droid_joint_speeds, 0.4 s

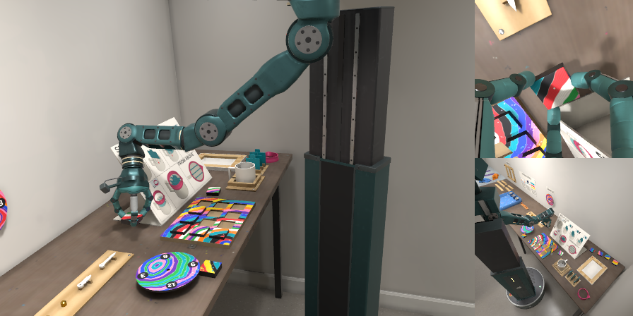R joints 62 44 47 34 -104 58, 379 -434 81, 8 -14 -99, -49 -87 8, 50, tips 0 -35 152, 28 16 151, -29 17 152. Torso joints 772. Base. Camera 888 521 602, -68 -66 -33, -68 73 -6

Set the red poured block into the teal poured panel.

[-0.16, 0.00, 0.30, -0.72, -0.23, -1.41, 0.76, 0.000, 0.000, 0.000, 0.000, 0.000, 0.000, -0.002, 0.000, 0.000, 0.000, 0.000, 0.000, 0.000]
